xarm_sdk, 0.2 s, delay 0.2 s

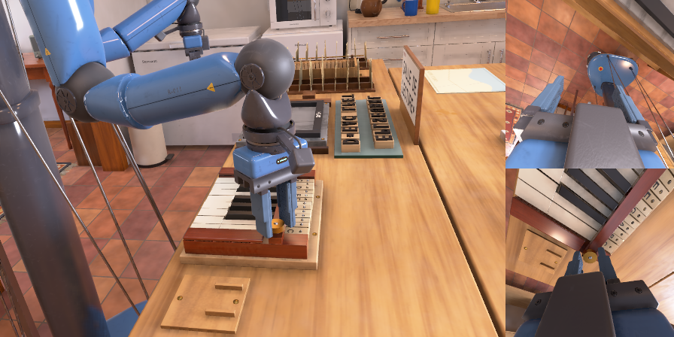R 365 -427 951, 0 -1 -100, 91 41 0, 32. L 300 300 1010, 0 0 -100, 0 -100 0, 94. Base. Camera 267 -950 1294, 12 89 -43, 98 -17 -9
right.set_servo_cartesian([364.6, -426.7, 951.4, -179.8, 0.3, 114.0])
right.set_gripper_position(285)
left.set_servo_cartesian([300.0, 299.8, 1009.9, 179.9, -0.1, -0.1])
left.set_gripper_position(850)
base.move(0.0, 0.0, 0.0)

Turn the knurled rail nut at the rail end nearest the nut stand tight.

right.set_servo_cartesian([364.8, -426.7, 951.8, -179.8, 0.3, 130.7])
right.set_gripper_position(113)
base.move(0.1, 0.2, 0.0)
